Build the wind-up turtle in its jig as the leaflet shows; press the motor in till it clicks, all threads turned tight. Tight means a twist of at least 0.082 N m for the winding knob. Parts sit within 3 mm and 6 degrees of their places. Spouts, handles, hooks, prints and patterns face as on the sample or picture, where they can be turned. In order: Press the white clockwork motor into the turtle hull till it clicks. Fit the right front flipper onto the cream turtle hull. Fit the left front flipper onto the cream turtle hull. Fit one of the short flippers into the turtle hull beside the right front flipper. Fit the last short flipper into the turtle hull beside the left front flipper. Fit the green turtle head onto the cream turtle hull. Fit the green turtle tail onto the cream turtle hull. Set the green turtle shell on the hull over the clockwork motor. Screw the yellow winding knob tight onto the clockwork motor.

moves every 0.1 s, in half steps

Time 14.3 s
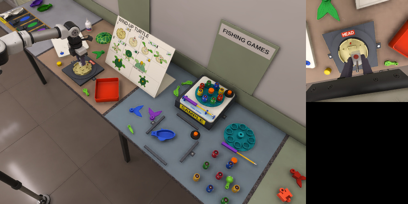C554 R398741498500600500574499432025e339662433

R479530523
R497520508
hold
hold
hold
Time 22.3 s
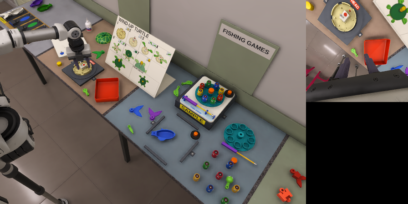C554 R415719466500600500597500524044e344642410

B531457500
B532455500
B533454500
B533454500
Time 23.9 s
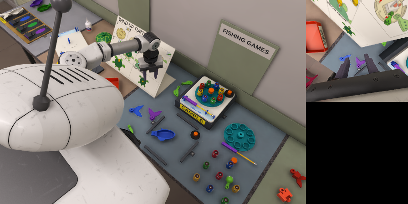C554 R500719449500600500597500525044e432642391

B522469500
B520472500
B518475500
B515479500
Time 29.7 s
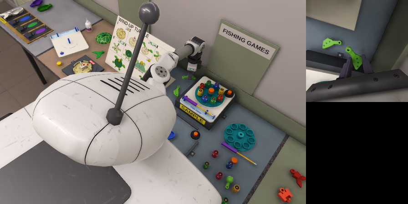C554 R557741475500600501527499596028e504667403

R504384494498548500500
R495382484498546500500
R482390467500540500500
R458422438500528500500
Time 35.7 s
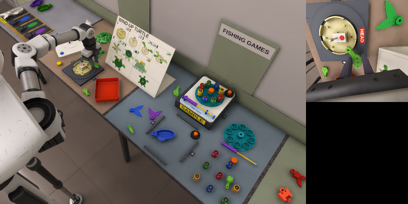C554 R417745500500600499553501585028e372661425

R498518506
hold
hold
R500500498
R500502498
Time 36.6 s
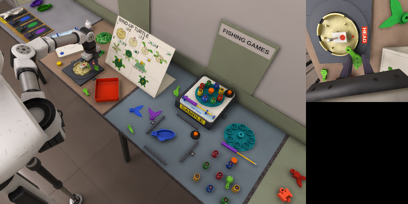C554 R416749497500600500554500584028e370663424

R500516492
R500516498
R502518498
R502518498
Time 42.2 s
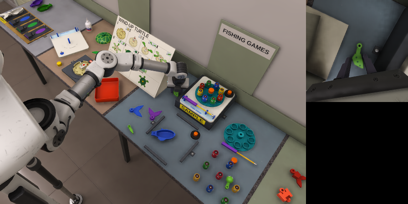C554 R537756456502598522600500492037e452671425

hold
hold
hold
R500500500500500500491
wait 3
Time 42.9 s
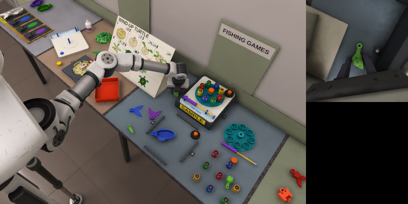C554 R537757456502597522600500492032e452671425

R500500500500500500491
hold
hold
R500500500500500500491
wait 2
R500482500
R500460500
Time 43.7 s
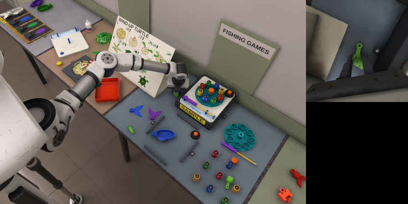C554 R537757456502597522600500492028e451671425

R502430496500502500500
R501412488500506500500
R490408471500514500500
R475420449500524500500
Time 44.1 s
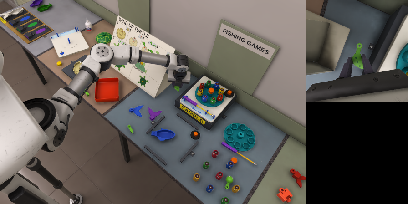C554 R537742455503597523599500489028e448661426

R450448433500534500500
R431472424498542500500
R419490425498560502500
R418494431498578502500
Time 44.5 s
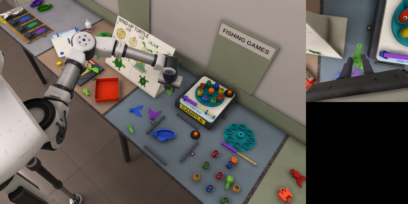C554 R523732439510597521590500457028e431650430

R424500443498590500500
R431502454498596500500
R435504460498600500500
R436506462498600502500
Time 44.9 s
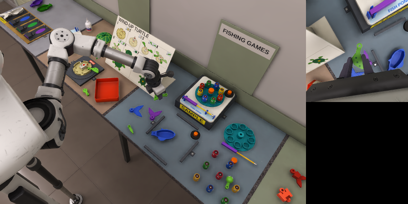C554 R510732430519597512553500415028e410649432

R436504464498600502500
R436504464498600500500
R436504464498600500500
R434504464500598500500
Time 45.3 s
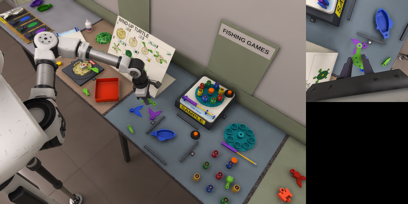C554 R497733423523597497485500401028e395654431

R438504464500594500500
R442502468500586502500
R454502477500566502500
R469502486500546502500
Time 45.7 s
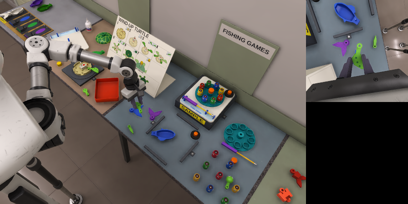C554 R484733416516597485429501429028e386657430

R486502493498524500500
hold
R500500500500500500500
hold
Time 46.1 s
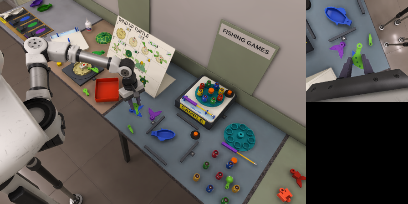C554 R481734414513597482419500441028e385658430

hold
hold
B500501500
B500504500
B501508500
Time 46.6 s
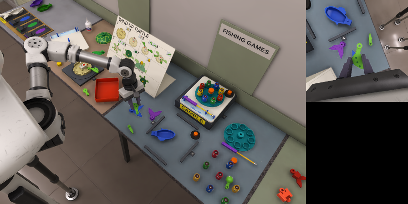C554 R481734414513597482420500441028e385658430

B501512500
B501515500
B500519500
B501522500
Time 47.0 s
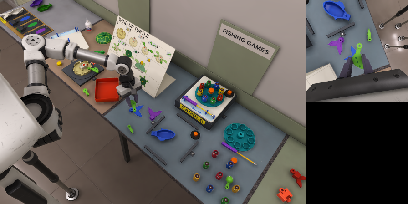C554 R477734419513597482420500441028e381658435

B501525500
B501527500
B501530500
B501533500
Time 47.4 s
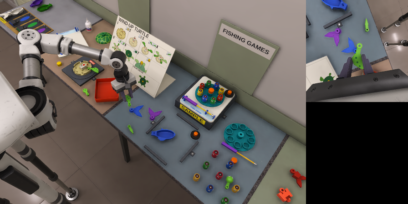C554 R470734428513597482420500441028e374658443

B501536500
B502538500
B502539500
B502541500
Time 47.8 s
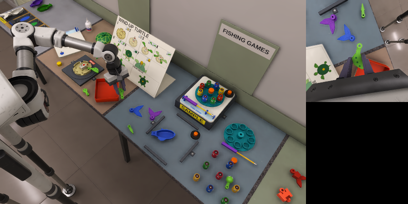C554 R460734439513597482420500441028e364658455

B501543500
B502545500
B502546500
B502547501
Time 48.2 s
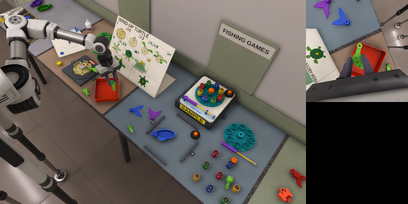C554 R448734453514597482420500441028e352658469

B502547501
B502548500
B502548500
B502548500
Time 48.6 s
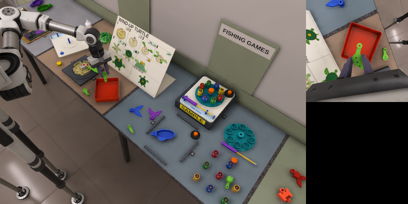C554 R436734469513597482420500441028e339658484

B502547500
B502546500
B501546500
B501545500
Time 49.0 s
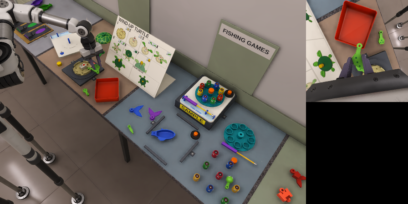C554 R423734483513597482420500440028e326658498

B502544500
B502542500
B502540500
B501537500
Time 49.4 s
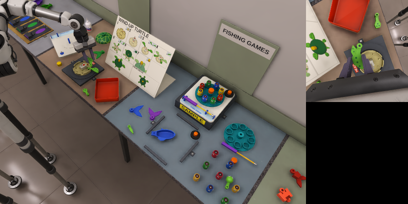C554 R412734497513597482420500441028e315658512

B501535500
B501533500
B502531500
B502528500
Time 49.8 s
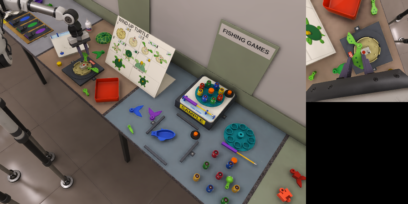C554 R402734507514597482420500440028e306658522

B501525500
B500522500
B500519500
B501515500
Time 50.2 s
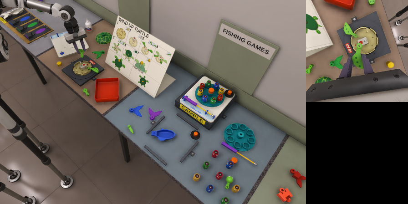C554 R396734514514597482420500441028e300658529

R500500500 B501512500
B501509500
hold
B500502501
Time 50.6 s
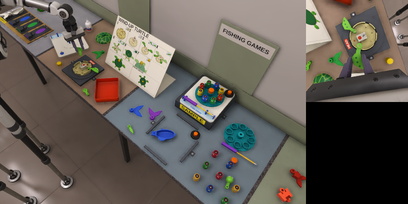C554 R394734517514597482420500441028e297658532

hold
hold
R496514500
R494532502500502500500
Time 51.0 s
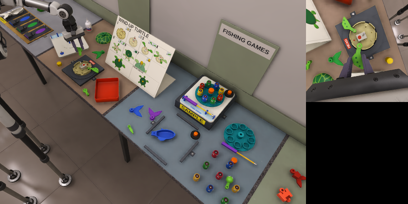C554 R393735517514597482420500440028e297658532

R492548502
R492556502
R494548500
R498534500
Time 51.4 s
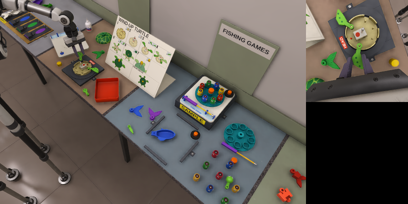C554 R392745518513597482419500441028e297663533

R500516500
hold
hold
R500500500
R500502500500502500500
